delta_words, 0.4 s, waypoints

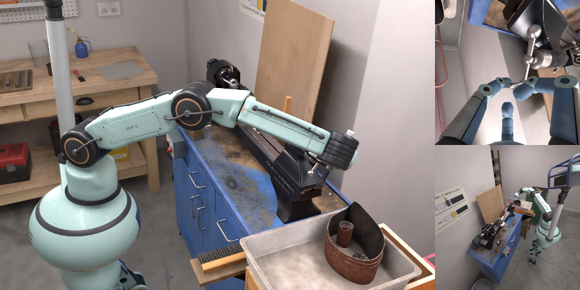R 344 619 955, 29 56 78, -48 -61 62, 9, tips 0 0 147, 16 9 108, -16 9 108. Base. Camera 1755, 0 52 85, 100 0 0

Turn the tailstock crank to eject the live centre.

R left 58 up 7 near 23 tipaway 0 open 1t500500500i500500500m500500500
